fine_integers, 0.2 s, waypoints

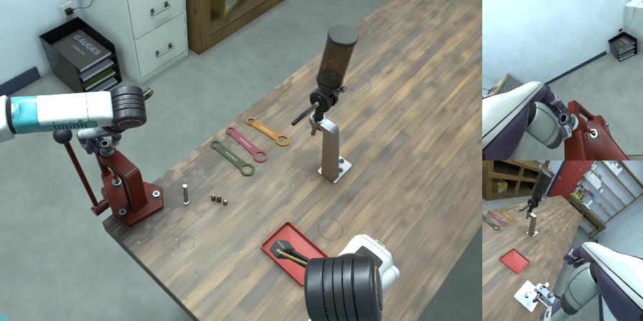R 520 -233 437, 0 0 -100, 100 0 0, 93, tips 15 -10 122, 21 103 119, 4 105 123, -13 105 119, -28 101 98. L 502 401 205, 1 -1 -100, 36 -93 1, 19, tips 14 -31 121, 21 -65 123, 4 -64 123, -12 -59 120, -28 -62 108. Camera 205 -257 1085, 46 36 -81, 68 -73 6
51985,-23345,43674,-22215,-22196,0,9310,1483,-973,12204,2128,10338,11906,394,10507,12291,-1255,10536,11947,-2837,10149,9843,50194,40059,20532,30808,5732,72,1857,1399,-3065,12103,2103,-6472,12278,397,-6374,12253,-1247,-5907,11950,-2774,-6155,10781

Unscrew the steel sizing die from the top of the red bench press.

51948,-23274,43699,-22213,-22197,3,9310,1481,-970,12205,2128,10337,11907,393,10506,12291,-1256,10535,11947,-2838,10148,9843,50244,40175,20881,30303,8427,-6,329,1998,-6065,10703,2003,-4572,11678,397,-5374,11853,-1248,-5901,11952,-2763,-6234,10781
